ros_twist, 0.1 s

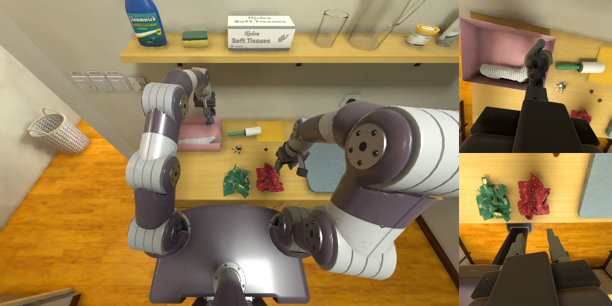R 301 -221 1123, 0 0 -100, 18 -98 0, 46. L 619 113 1125, 23 0 -97, 0 -100 0, 2. Base. Head 0 57. Camera 12 0 1677, 54 0 -84, 0 -100 0

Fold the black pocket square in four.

right_twist: {linear: {x: 0.000, y: 0.000, z: 0.000}, angular: {x: 0.00, y: 0.00, z: 0.00}}
right_gripper: {position: 0.046}
left_twist: {linear: {x: 0.098, y: 0.001, z: -0.027}, angular: {x: 0.00, y: -0.05, z: 0.00}}
left_gripper: {position: 0.004}
cmd_vel: {linear: {x: 0.000, y: 0.000}, angular: {z: 0.00}}
head: {pan: 0.00, tilt: 0.00}
